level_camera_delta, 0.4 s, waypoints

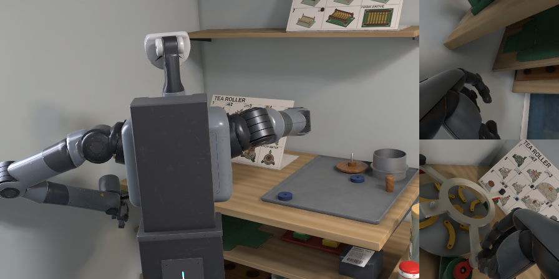R -72 596 1772, -1 100 -2, 26 2 97, 11, tips 17 31 123, 25 61 124, 6 57 124, -14 43 56. L -376 807 1675, 0 100 0, 10 0 -100, 16, tips 18 -24 107, 26 -69 109, 6 -44 75, -13 -40 67. Base. Camera 1530, -2 29 96, 100 7 0

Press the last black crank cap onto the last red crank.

R499512500500500500489t502513496i499492497m500495498r500500500 L500500500500500500501t500500500i500501500m500500499r500500500 B500500500
